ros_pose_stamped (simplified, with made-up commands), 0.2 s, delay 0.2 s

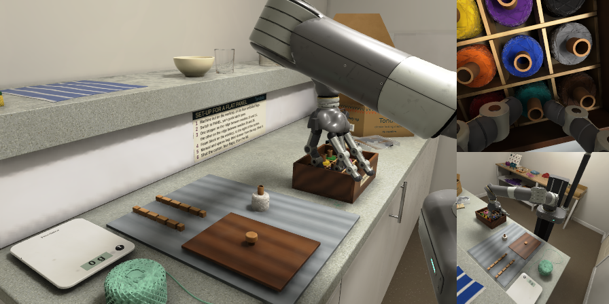R 353 -425 78, -7 4 -100, -86 51 8, 21, tips 0 -24 176, 30 116 164, 0 21 178, -30 117 164. Base. Camera 285 567 442, 33 -89 -31, -94 -35 -1
pose: {position: {x: 0.3526, y: -0.4249, z: 0.0779}, orientation: {x: 0.495, y: -0.868, z: -0.032, w: 0.019}}
gripper: {position: 0.0213}
thumb: {thumb_x: 0.0000, thumb_y: -0.0235, thumb_z: 0.1758}
index: {index_x: 0.0303, index_y: 0.1164, index_z: 0.1641}
middle: {middle_x: 0.0000, middle_y: 0.0211, middle_z: 0.1781}
ring: {ring_x: -0.0303, ring_y: 0.1165, ring_z: 0.1640}
base: {forward: 0.0000, left: 0.0000, turn_left: 0.000}

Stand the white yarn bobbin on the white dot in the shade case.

pose: {position: {x: 0.3567, y: -0.4194, z: 0.1153}, orientation: {x: 0.499, y: -0.866, z: -0.032, w: 0.019}}
gripper: {position: 0.0218}
thumb: {thumb_x: 0.0000, thumb_y: -0.0234, thumb_z: 0.1758}
index: {index_x: 0.0303, index_y: 0.1244, index_z: 0.1573}
middle: {middle_x: 0.0000, middle_y: 0.0212, middle_z: 0.1781}
ring: {ring_x: -0.0303, ring_y: 0.1245, ring_z: 0.1570}
